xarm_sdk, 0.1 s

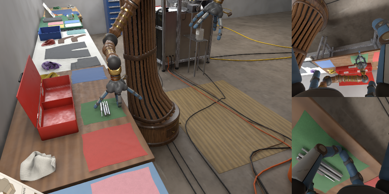R 219 -801 867, 0 0 -100, 75 -66 0, 0, tips 0 -9 177, 144 0 159, 0 10 177, -144 0 159. L 561 -263 1241, -29 -18 -94, 94 -22 -25, 195, tips 0 110 179, 146 0 157, 0 -110 179, -146 0 157. Base. Camera 984 -1693 1599, -46 73 -51, 86 51 -3
right.set_servo_cartesian([219.5, -800.6, 867.1, -179.9, -0.1, 48.7])
right.set_gripper_position(0)
right.move_thumb(0.0, -9.1, 177.4)
right.move_index(144.5, -0.1, 158.7)
right.move_middle(0.3, 9.6, 177.2)
right.move_ring(-144.3, -0.3, 158.9)
left.set_servo_cartesian([560.5, -263.0, 1240.5, -165.2, 13.8, 80.4])
left.set_gripper_position(850)
left.move_thumb(0.0, 109.7, 178.9)
left.move_index(146.0, 0.0, 157.4)
left.move_middle(0.0, -109.8, 178.8)
left.move_ring(-146.0, 0.0, 157.4)
base.move(0.0, 0.0, 0.0)

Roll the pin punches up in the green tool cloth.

right.set_servo_cartesian([219.5, -800.5, 866.3, -179.9, -0.1, 48.7])
right.move_thumb(0.0, -7.1, 179.4)
right.move_index(145.9, -0.1, 157.5)
right.move_middle(0.3, 7.6, 179.2)
right.move_ring(-145.7, -0.3, 157.6)
left.set_servo_cartesian([560.5, -262.9, 1240.6, -165.3, 13.8, 80.4])
left.move_index(145.7, 0.0, 158.2)
